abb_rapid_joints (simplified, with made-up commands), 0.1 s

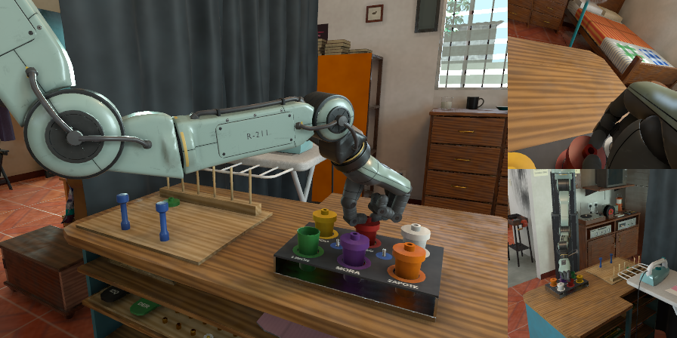R joints 5 20 77 4 -57 8, 728 -13 83, 7 15 -99, 98 -19 4, 3, tips 23 39 126, 25 68 129, 8 54 76, -14 52 68. Torso joints 710. Base. Camera 251 -484 349, 43 87 -23, 90 -44 -1
MoveAbsJ [4.7,19.6,77.2,3.9,-57.0,8.5], v10, fine, tool0;
g_MoveTo 2.8;
Set_thumb [22.9,39.2,125.7];
Set_index [25.3,68.0,129.2];
Set_middle [8.3,54.4,75.8];
Set_ring [-13.7,51.9,67.7];
Set_torso [710.4];
Set_base [0.0,0.0,0.0];

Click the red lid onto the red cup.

MoveAbsJ [4.4,19.7,75.7,3.6,-56.2,8.8], v150, fine, tool0;
g_MoveTo 0.4;
Set_thumb [22.8,43.9,127.0];
Set_index [25.4,62.7,128.9];
Set_middle [8.3,54.0,76.0];
Set_ring [-13.7,52.0,67.7];
Set_torso [708.7];
Set_base [0.2,0.0,0.0];
